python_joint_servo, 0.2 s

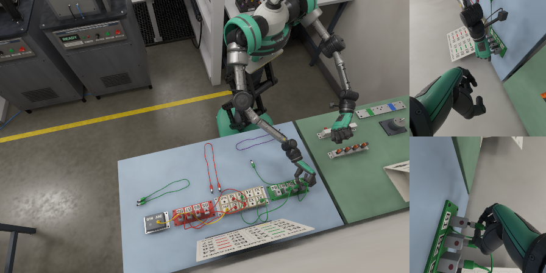R joints 46 32 -61 55 -34 -29 36, 698 -354 922, 56 -69 -46, 81 56 16, 1, tips 17 36 105, 18 60 107, 6 45 62, -10 43 56, -22 42 50. L joints 64 10 -66 60 71 -26 -86, 671 -101 1064, 85 -15 -50, 18 98 1, 15, tips 17 -26 106, 17 -68 108, 6 -43 74, -10 -40 66, -21 -39 59. Torso joints 383. Base. Camera 637 -899 2021, -38 27 -88, 62 78 -3
right.servo_j([0.800, 0.564, -1.056, 0.953, -0.587, -0.513, 0.630])
right.gripper.move(0.001)
right.move_thumb(0.017, 0.036, 0.105)
right.move_index(0.018, 0.060, 0.107)
right.move_middle(0.006, 0.045, 0.062)
right.move_ring(-0.010, 0.043, 0.056)
right.move_little(-0.022, 0.042, 0.050)
left.servo_j([1.109, 0.168, -1.157, 1.055, 1.241, -0.454, -1.502])
left.gripper.move(0.015)
left.move_thumb(0.017, -0.026, 0.106)
left.move_index(0.017, -0.068, 0.108)
left.move_middle(0.006, -0.043, 0.074)
left.move_ring(-0.010, -0.040, 0.066)
left.move_little(-0.021, -0.039, 0.059)
torso.move(0.383)
base.move(0.000, 0.000, 0.000)

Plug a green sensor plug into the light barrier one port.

right.servo_j([0.794, 0.556, -1.056, 0.948, -0.601, -0.513, 0.639])
right.gripper.move(0.000)
right.move_thumb(0.018, 0.048, 0.100)
right.move_index(0.020, 0.048, 0.101)
right.move_ring(-0.010, 0.044, 0.056)
left.servo_j([1.109, 0.167, -1.157, 1.054, 1.242, -0.454, -1.503])
left.move_thumb(0.017, -0.025, 0.106)
left.move_ring(-0.010, -0.041, 0.065)
